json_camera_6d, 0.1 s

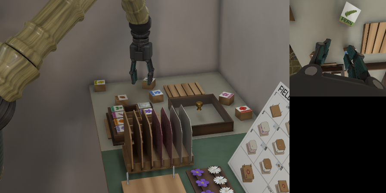R -10 -72 1880, 3 91 42, 98 6 -20, 51. Base. Camera 832, -4 -90 -43
{"arm": {"position": [-0.010, -0.072, 1.880], "rotation": [0.206, -0.420, 0.884, 0.978, 0.060, -0.200], "gripper": 0.051}, "base": [0.000, 0.000, 0.000]}

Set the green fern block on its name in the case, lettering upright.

{"arm": {"position": [0.003, -0.093, 1.924], "rotation": [0.274, -0.420, 0.865, 0.961, 0.086, -0.262], "gripper": 0.051}, "base": [0.000, 0.000, 0.000]}
